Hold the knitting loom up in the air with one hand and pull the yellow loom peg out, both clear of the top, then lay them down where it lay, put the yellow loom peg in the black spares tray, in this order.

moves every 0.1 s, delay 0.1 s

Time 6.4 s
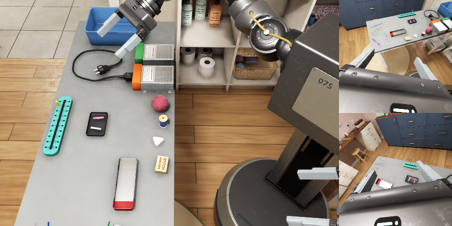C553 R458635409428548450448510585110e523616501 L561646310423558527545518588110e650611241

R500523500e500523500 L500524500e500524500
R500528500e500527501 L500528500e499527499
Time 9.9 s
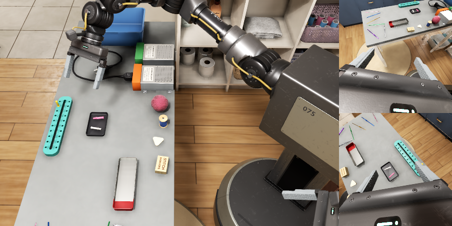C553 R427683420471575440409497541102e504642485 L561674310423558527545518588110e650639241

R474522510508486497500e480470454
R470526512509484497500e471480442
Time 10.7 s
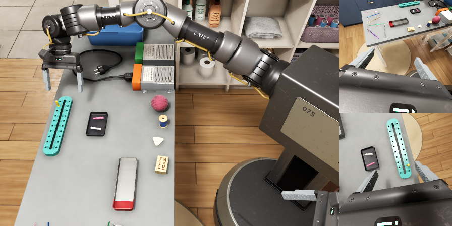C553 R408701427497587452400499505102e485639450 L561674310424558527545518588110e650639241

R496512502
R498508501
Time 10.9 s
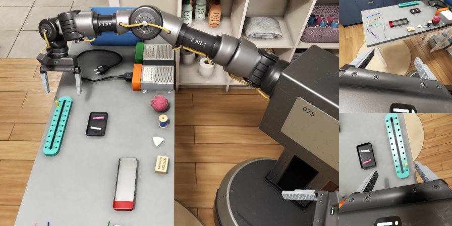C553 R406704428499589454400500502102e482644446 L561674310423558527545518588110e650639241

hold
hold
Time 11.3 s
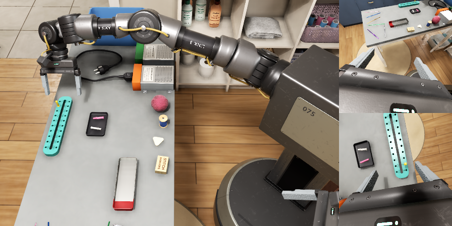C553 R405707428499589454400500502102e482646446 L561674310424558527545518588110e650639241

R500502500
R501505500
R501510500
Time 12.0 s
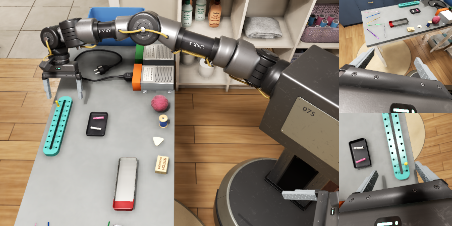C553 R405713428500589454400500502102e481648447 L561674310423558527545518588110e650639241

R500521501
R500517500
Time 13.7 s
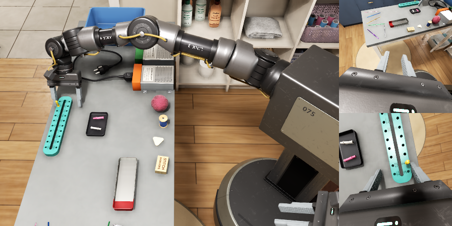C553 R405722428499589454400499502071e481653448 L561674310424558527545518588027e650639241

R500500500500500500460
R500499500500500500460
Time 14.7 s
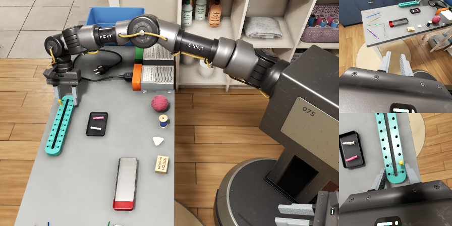C553 R406720429499589454400500502050e481652448 L561674310424558527545518588026e650639241

R507477492499498500500 L500500500
R512476487498497500500
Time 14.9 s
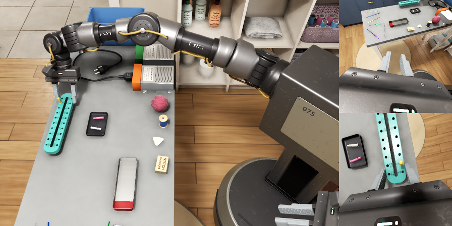C553 R406716428499589454400500501050e481649448 L561674310424558527545518588026e650639241

R517476480498497500500 L497500501
R522477474498496501500 L492500502500501500500
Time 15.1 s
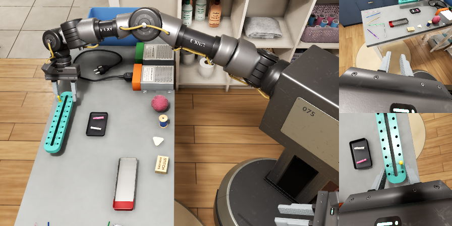C553 R408712426500588453400500500050e483644449 L561674310424558527545518588026e650639241

R527478468498494501500 L485500504500502500500
R532481463497493501500 L478500505500503500500
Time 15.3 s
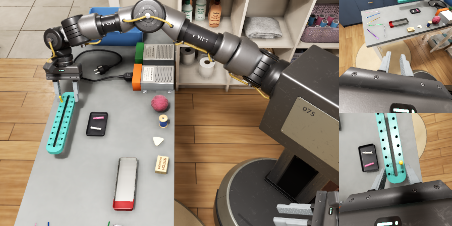C553 R412707421500588452400499497050e485638450 L560674310424558528545518588026e649639241

R537486457496492500500e514478511 L471500507499504500500
R541491452496491500500e513484513 L464500509499505499500
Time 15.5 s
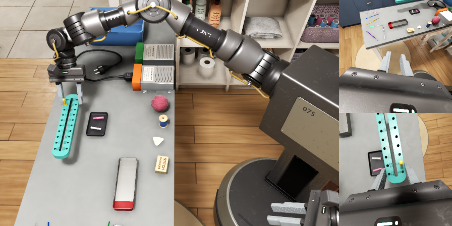C553 R417704414502587451400498493050e489631452 L556674311424558529547518587026e645640242

R544493448496490501500e510488511 L456500512499505499500
R546494446496490501500 L449501513500506499500
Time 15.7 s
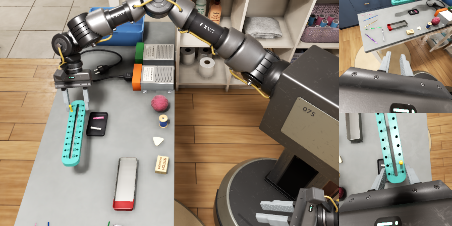C553 R425702405504586449401497487050e491628455 L549674313426559531550518585026e638640243

R547495445495490501500 L443501514500507500500
R547495444495490501500 L437500516499508500500
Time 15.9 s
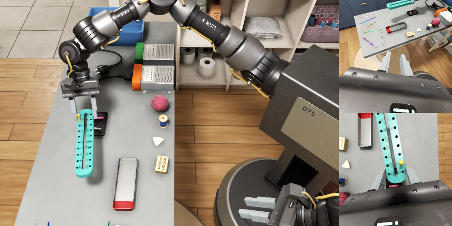C553 R434701395506585448402496481050e493626456 L540674315428560534553518583026e630641245

R546496445495490501500 L435501517499508500500
R547495445495490501500 L436502518499507500500e451501531
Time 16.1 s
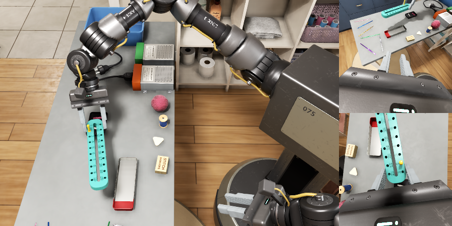C553 R443700384509584446403494475050e494624456 L528674318430560538558518580026e620643249

R547496446495490500500 L441505516499506500500e456500532
R546495446495491500500 L446506516499506500500
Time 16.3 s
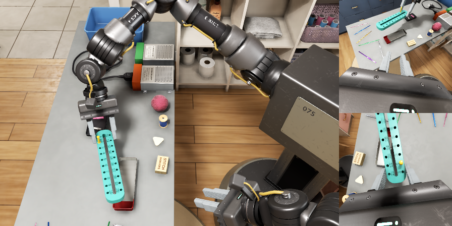C553 R452699373512582444405492468050e494623455 L515675321432561541562518576026e610643255

R544495448495491501500 L452507516500505500500
R540496452495492501500 L458508515500504500500
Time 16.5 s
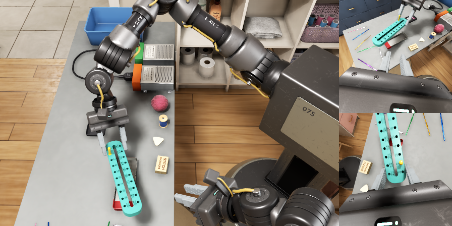C553 R462698363515581443408491463050e493622451 L504676324434562543566518573026e601643262

R536496458496492500500 L465509513
R531497464497493500500 L472508511500502501500
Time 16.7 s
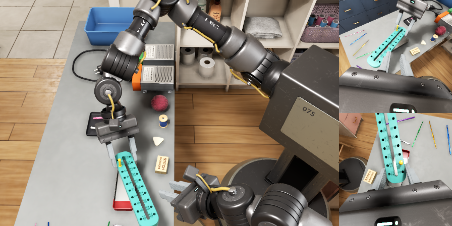C553 R470698353518579442410489458050e493621447 L496678327436562545568518571026e595644268

R526497470497494500500 L480508509
R521497475497496500500 L487508507
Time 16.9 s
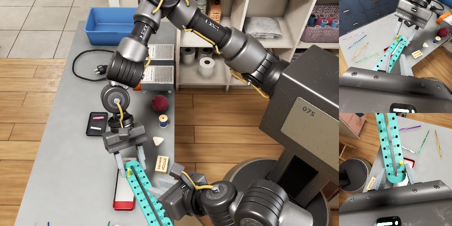C553 R476697346521578441412488453050e492620442 L490679330437562546569518570026e590645273

R516498482498497500500 L491506505
R510499488 L495504503
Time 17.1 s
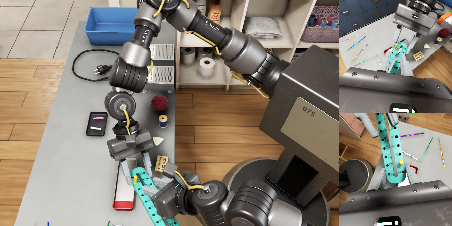C553 R480697341522577441414487451050e492619438 L487681331437562547569518570026e588646275

R505499493499499500500 L497502502
R502499497
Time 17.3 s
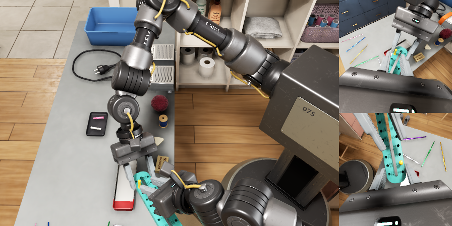C553 R483697339523577441414487450050e492618436 L485682332437562547569518570026e587646276

hold
hold
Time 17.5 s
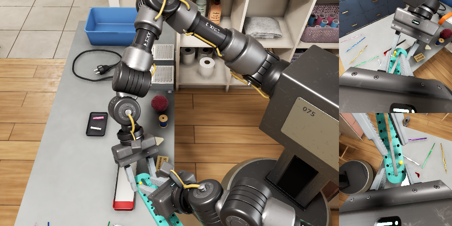C553 R483697338523577440415487450050e491619436 L485682332437562547569518570026e587646277

L500501501
L498503502
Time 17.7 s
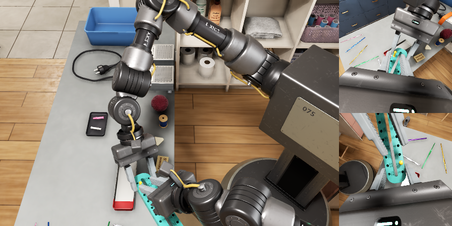C553 R483697338523577440415487450050e491619436 L485682332437562546569518570026e587646276

L495505504500501499500
L492507506
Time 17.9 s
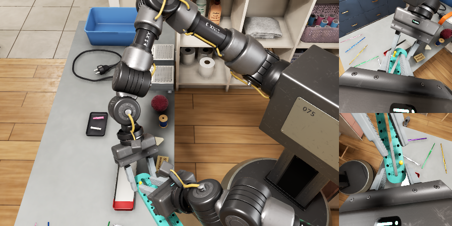C553 R483697338523577440415486450050e491619436 L485683332436562546569518570026e587647277

L491508507500501499500
L491509508500501499500
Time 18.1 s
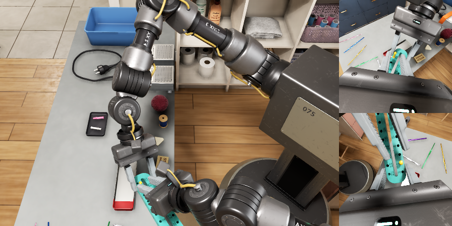C553 R483697338523577440415486450050e491619436 L483684333437562547570518570026e585647279

L492507506
L494506505
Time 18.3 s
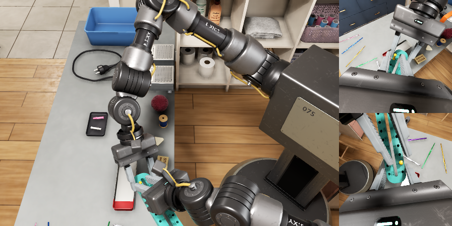C553 R483697338523577440415486450050e491619436 L481686335438563547570517569026e584648281

L496504503500500500500
hold
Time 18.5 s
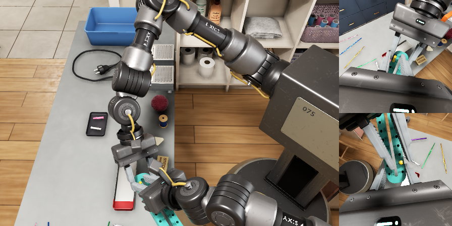C553 R483697338523577440415486450050e491619436 L480687336439563548571517569026e582649283

L499501501
hold
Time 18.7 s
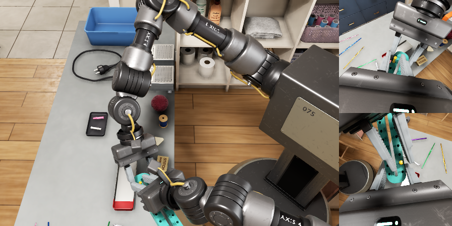C553 R483697338523577440415486450050e491619436 L479688336439563548571517569026e582649283

hold
hold
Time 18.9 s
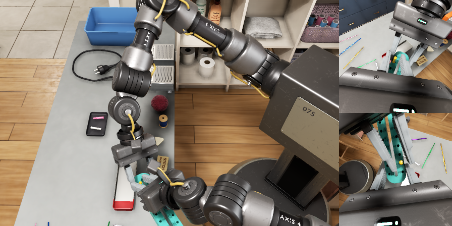C553 R483697338523577440415486450050e491619436 L479688336439563548571517569026e582649284

L501499500500500500474
hold
hold
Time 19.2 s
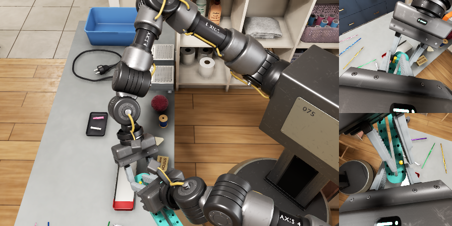C553 R483697338523577440415487450050e491619436 L479688337439563548571517569023e582649284

L500500500
hold
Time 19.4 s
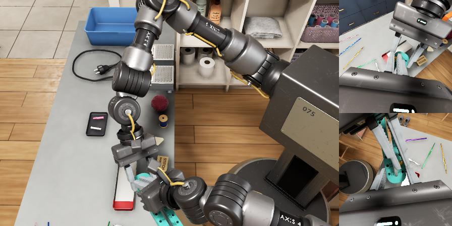C553 R483697338523577440415487450050e491619436 L479688336439563548571517569007e582649284

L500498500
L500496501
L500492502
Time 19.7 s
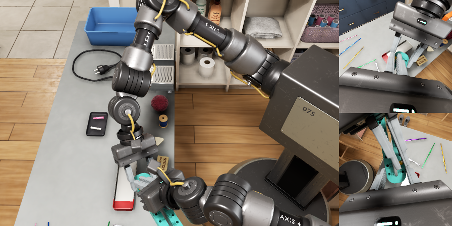C553 R483697338523577440415487450050e491619436 L479688336439563548571517569007e582649284

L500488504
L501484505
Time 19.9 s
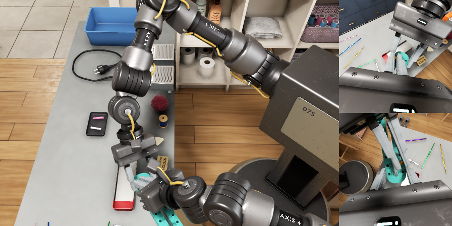C553 R483696338523577440415486450050e491619436 L479687336439564547570517569007e582648284

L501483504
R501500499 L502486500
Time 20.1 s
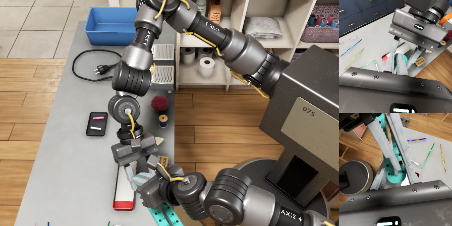C553 R483696338523577440415486450050e491619436 L479684338439563547571517569009e582646285

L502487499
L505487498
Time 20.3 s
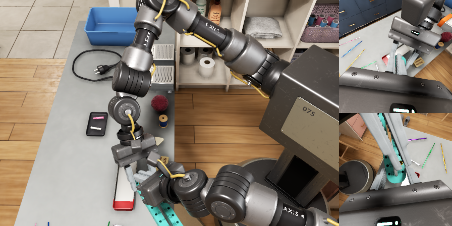C553 R483697338523577440415487450050e491619436 L480681338439563548571517569000e582645285

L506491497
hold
